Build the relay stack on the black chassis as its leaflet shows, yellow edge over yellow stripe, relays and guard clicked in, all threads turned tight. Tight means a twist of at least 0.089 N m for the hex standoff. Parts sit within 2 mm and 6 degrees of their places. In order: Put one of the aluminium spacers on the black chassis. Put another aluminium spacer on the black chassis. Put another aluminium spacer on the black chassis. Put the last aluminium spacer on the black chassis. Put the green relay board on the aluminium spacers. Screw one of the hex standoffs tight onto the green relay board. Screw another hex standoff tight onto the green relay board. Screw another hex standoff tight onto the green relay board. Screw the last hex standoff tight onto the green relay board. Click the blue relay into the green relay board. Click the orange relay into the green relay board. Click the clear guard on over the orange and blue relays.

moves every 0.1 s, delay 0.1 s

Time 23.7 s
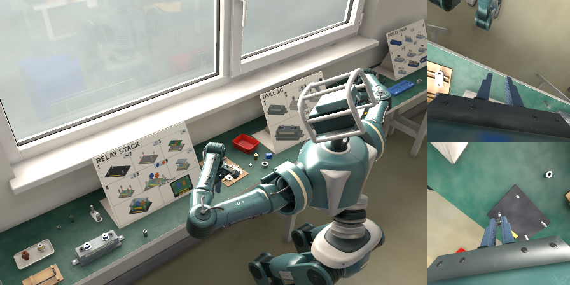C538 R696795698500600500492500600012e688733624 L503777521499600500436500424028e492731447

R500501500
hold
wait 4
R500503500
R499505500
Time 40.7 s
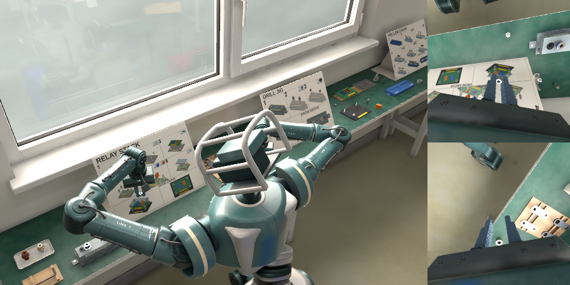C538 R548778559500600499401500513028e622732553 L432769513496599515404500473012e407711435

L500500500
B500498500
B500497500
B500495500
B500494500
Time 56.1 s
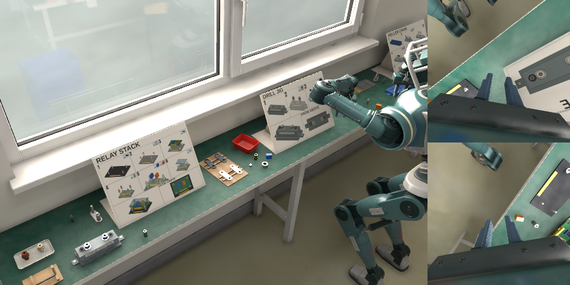C538 R751778706500600499401500515028e825732698 L663787670502599513401500516028e615715609

L465498457497494500500
L461499460497493500500
L457499464497492500500
L454499469498492500500e489505450
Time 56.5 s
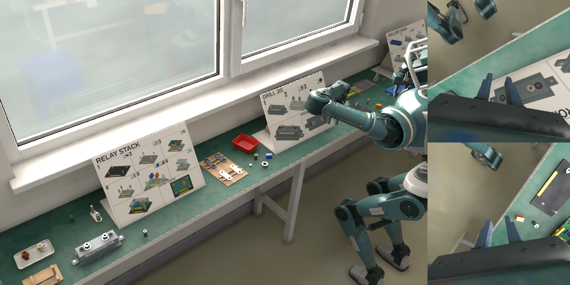C538 R751778706500600499401500515028e825732698 L648786653501599510400500506028e606717588

L452499473498492501500e493504454
L450500477497491501500e496505460
L449500479497491500500
L449500480498491500500
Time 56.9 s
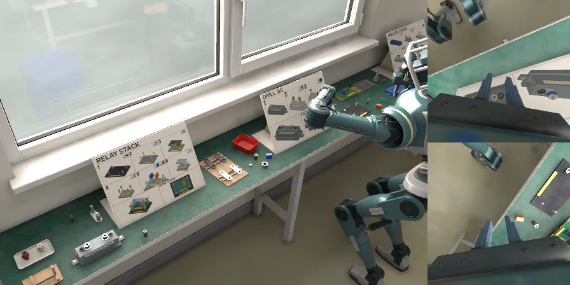C538 R751778706500600499401500515028e825732698 L627786643500600507400500493028e604720569

L449499479498491501500
L449500478498491501500
L450501478498492500500
L451501477498492500500e503506481
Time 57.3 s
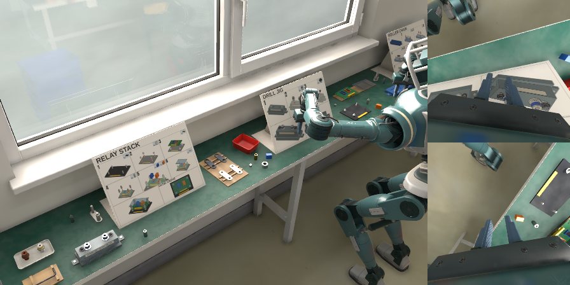C538 R751778706500600499401500515028e825732698 L606786634499600505402500481028e605724557

L452501476498491500500e504502482
L452501475499491501500
L452501475499491501500
L452502474499491500500
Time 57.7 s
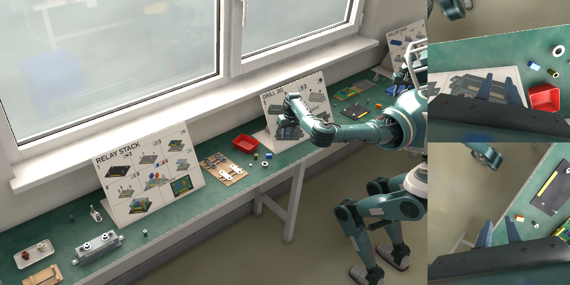C538 R751778706500600499401500515028e824732698 L585787623499600503405500468028e606726550

L452502474498491500500
L453502474498491500500
L453502474499491500500
L453502474499491500500e498498507
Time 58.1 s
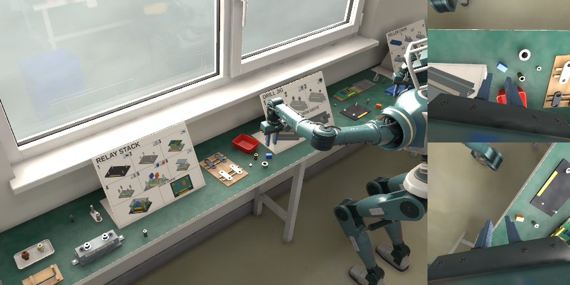C538 R751778706500600499401500515028e824732698 L565788611500600501410501455028e606728549

L455504475499491501500e497498510
L456506477499492501500e496500515
L465510481499493500500e496503516
L478513489e497503513
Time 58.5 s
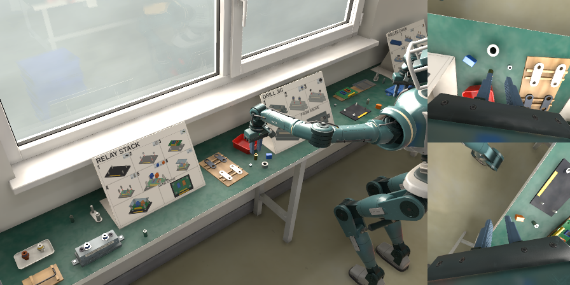C538 R751778706500600499401500515028e825732698 L547790601501600500417500445028e605728555

L489513496500498501500
L496509499
L499504500
hold
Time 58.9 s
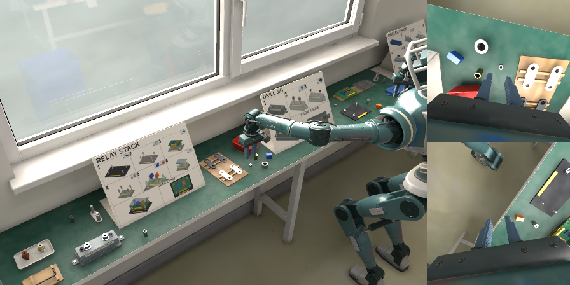C538 R751778706500600499401500515028e825732698 L544794600500600500418500443028e604729557

hold
hold
L501505498
L503512495
L504520492
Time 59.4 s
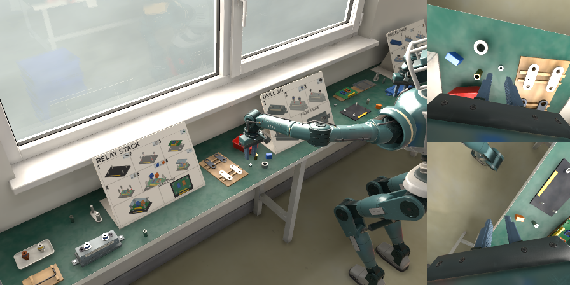C538 R751778706500600499401500515028e825732698 L545797599500600500418500443028e604730556

L504524491
L502521494
L501514498
L501507500
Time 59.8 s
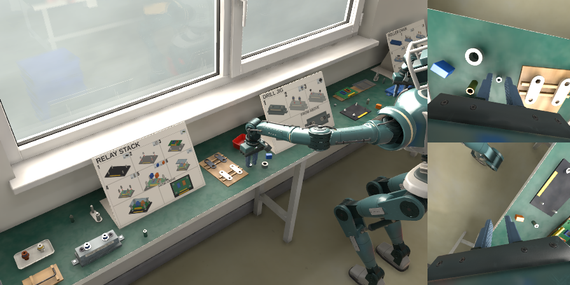C538 R751778706500600499401500515028e825732698 L546805596500600500418500443028e605733554

hold
hold
L500500500500500500479
hold
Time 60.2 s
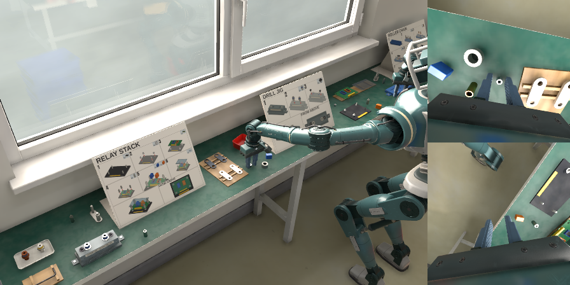C538 R751778706500600499401500515028e825732698 L546806597500600500418500443024e605733554

hold
hold
hold
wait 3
L500496500
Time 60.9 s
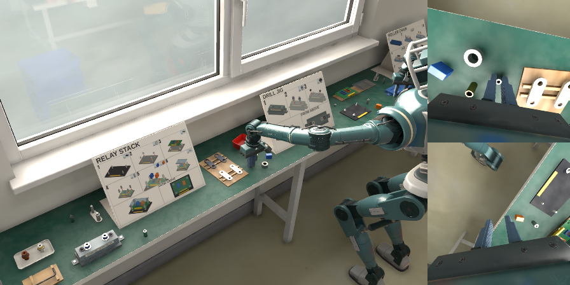C538 R751778706500600499401500515028e825732698 L546806597500600500418500443012e605733554

L500490500
L500481500
L502474501
L512469508
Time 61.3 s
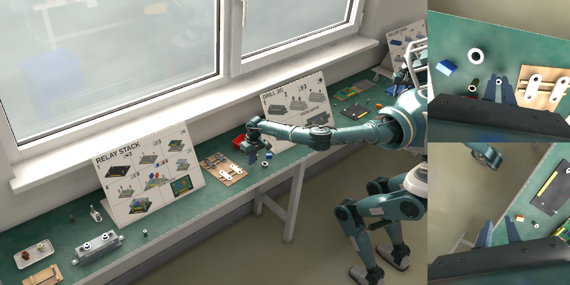C538 R751778706500600499401500515028e825732698 L546798597500600500418500443012e605731552

L524468516500499500500e503488491
L535477524500498500500
L542489528500498499500
L544498530500498499500
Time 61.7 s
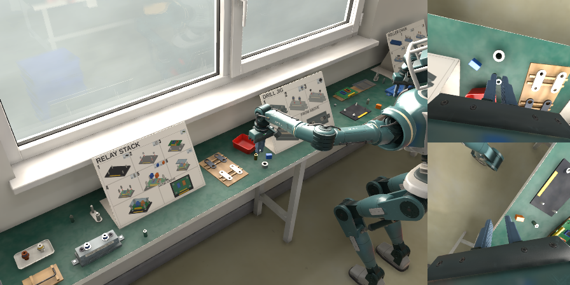C538 R751778706500600499401500515028e824732698 L560789606499600500419499442012e607728548

L545500530
L546501531500500499500
L546501531500502499500e497495511
L546501531500503499500e497492514
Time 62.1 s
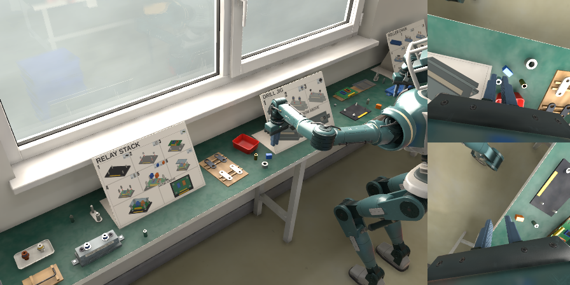C538 R751778706500600499401500515028e824732698 L579789619500600499419499442012e606727551

L546500531500504499500
L546501531500504499500
L545501531501505500500
L545500530501505500500e497491527
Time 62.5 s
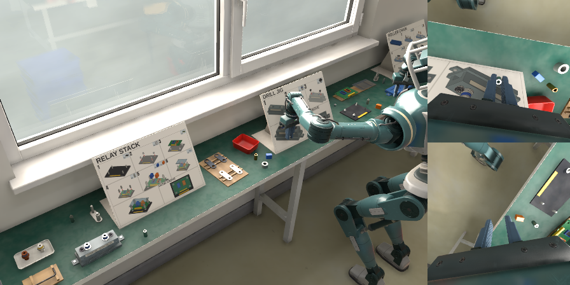C538 R751778706500600499401500515028e824732698 L598789632500600499415499447012e604724559

L546500530500505499500e498489531
L546500531500505499500e499491534
L545501531501504500500e501493537
L545500531501503500500e503492539
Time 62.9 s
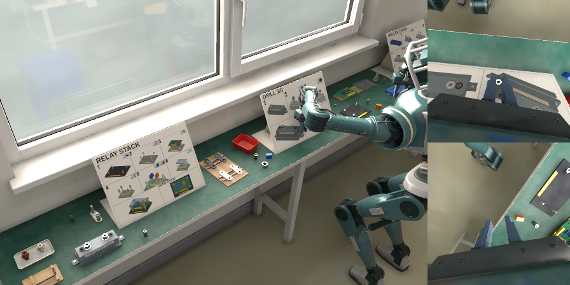C538 R751778706500600499401500515028e824732698 L618789646500600499412499453012e604720574

L546500531500503499500e506492543
L545500531500501499500e509493544
L545500531
L545500531501498500500
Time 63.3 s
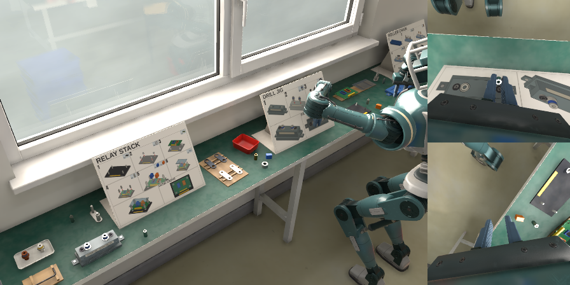C538 R751778706500600499401500515028e824732698 L637789659500600499411500454012e608717593

L545500531501497500500
L545501531500495500500e521496544
L544500531500494500500e525495543
L542500530501495500500e526498539
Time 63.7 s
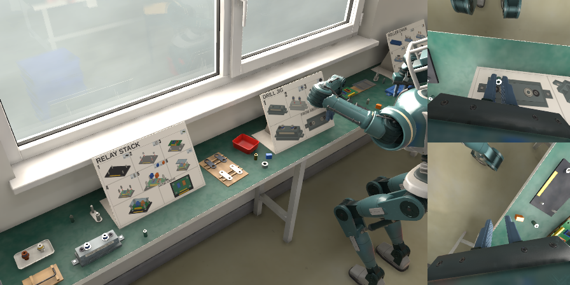C538 R751778706500600500401500515028e824731698 L656789672499600499414499448012e617716613

L537500527501495499500e524502533
L527500520e518502523
L517500512500498500500e512500514
L508500505
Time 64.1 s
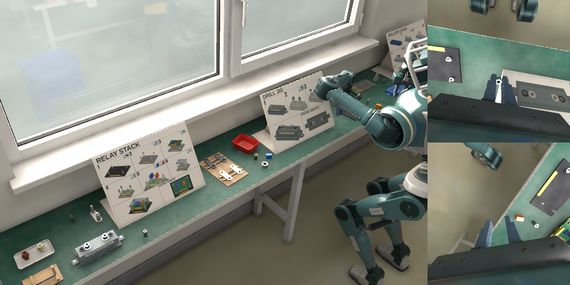C538 R751778706500600499401500515028e824731698 L668789681500600499417499444012e625716624

hold
hold
hold
L500500500
hold
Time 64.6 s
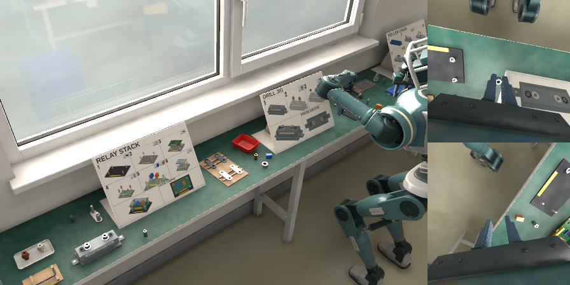C538 R751778706500600499401500515028e825731698 L668789682500600499417499444012e625716624

B500496500
B500490500
B501482500
B501476500
B501471500
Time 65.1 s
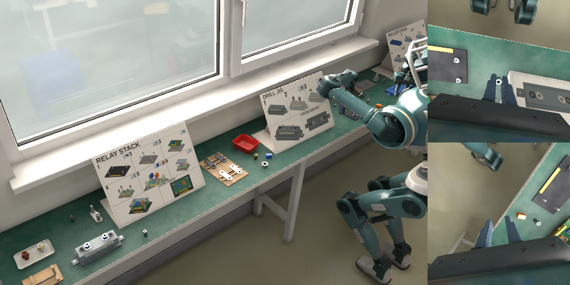C538 R755778709500600500401500515028e830731703 L672789685500600499417500444012e630716629

B501468500
B501466500
B501466500
B501468500
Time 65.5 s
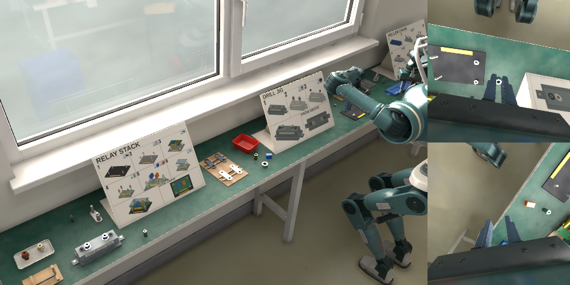C538 R765778718500600499401500515028e841731712 L683789694500600499417499444012e641716638

B502472500
B501478500
B501484500
B500491500
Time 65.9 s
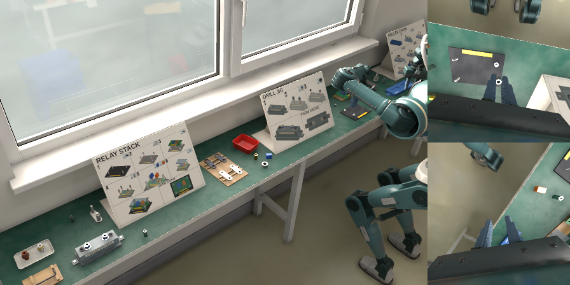C538 R774778725500600499401500515028e848731718 L692789701500600499417499444012e649716644

hold
hold
hold
hold
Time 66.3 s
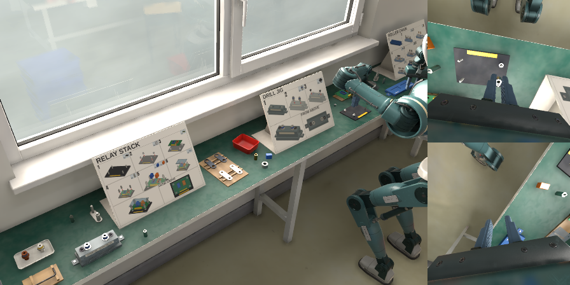C538 R775778726500600499401500515028e849731719 L693789702500600499417499444012e650716644

hold
L506500504
L514500510501500500500
L526500518
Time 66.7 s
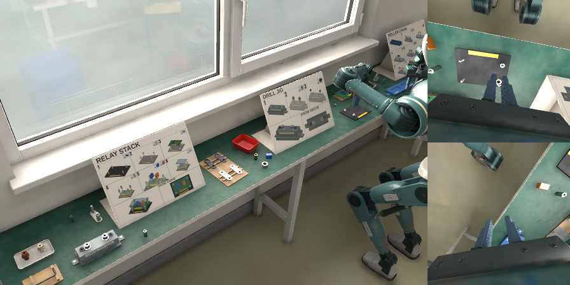C538 R775778726500600499401500515028e849731719 L695789704500600499417500444012e652717647

L535500525
L540503527e537504529
L537507525
L525510518
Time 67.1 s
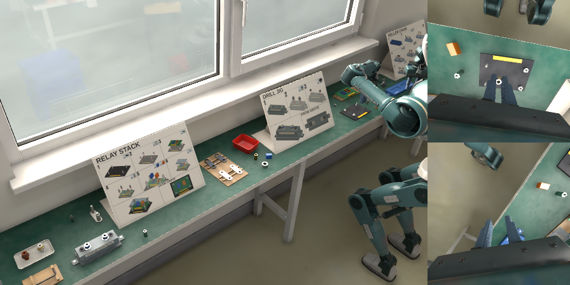C538 R775778726500600499401500515028e849731719 L711790715500600499417499444012e666719658

L513513509
L504511503
L501506501
hold
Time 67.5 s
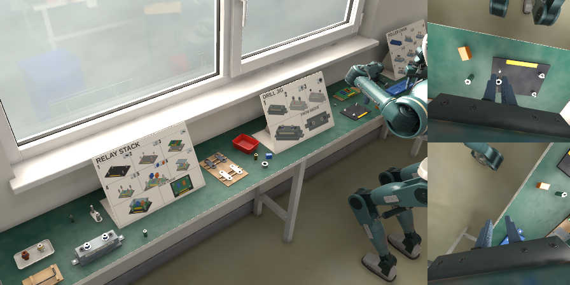C538 R775778726500600499401500515028e849731719 L714794717500600500417500444012e669722661

L500501500
hold
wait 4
L501502497
L503504494500499499500
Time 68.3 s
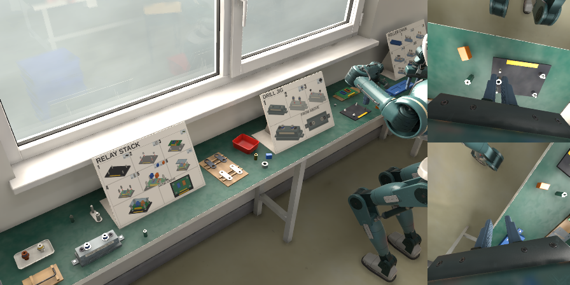C538 R775778726500600499401500515028e849731719 L714795717500600500417500444012e669722661

L503505494
L502505496500500500500
L501505498
L501505499
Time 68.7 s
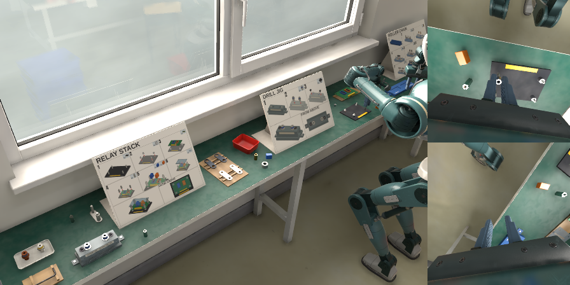C538 R775778726500600499401500515028e849731719 L715797715500600500418500443012e668723660

L500505500
L500505500
L500505500
L500506500
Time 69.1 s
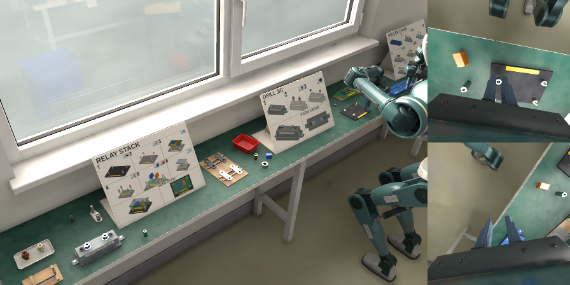C538 R775778726500600499401500515028e849731719 L715799715500600500418500443012e668724661

L500507500
L500508500
L500507500
L500506500
